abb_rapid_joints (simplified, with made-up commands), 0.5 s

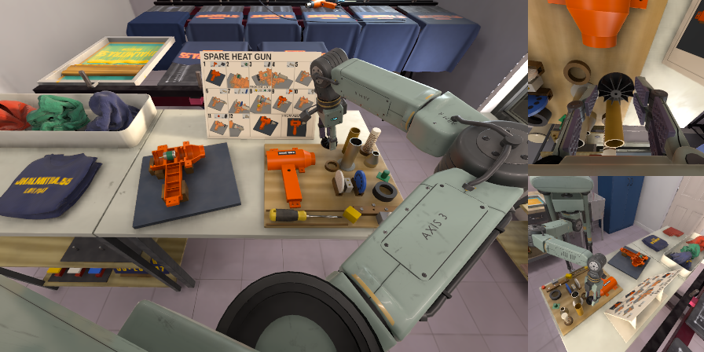R joints 40 106 -93 90 -89 90 -68, 815 6 82, 17 -21 -96, 88 48 5, 53. Torso joints 611. Base. Head 20 50. Camera 229 26 536, 60 22 -77, 34 -94 0
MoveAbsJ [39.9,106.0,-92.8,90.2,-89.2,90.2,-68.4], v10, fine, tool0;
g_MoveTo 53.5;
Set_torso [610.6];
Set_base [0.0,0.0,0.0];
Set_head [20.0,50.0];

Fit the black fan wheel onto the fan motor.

MoveAbsJ [51.3,102.1,-80.7,110.2,-88.5,78.3,-101.6], v200, fine, tool0;
g_MoveTo 49.8;
Set_base [-0.1,-0.1,0.0];
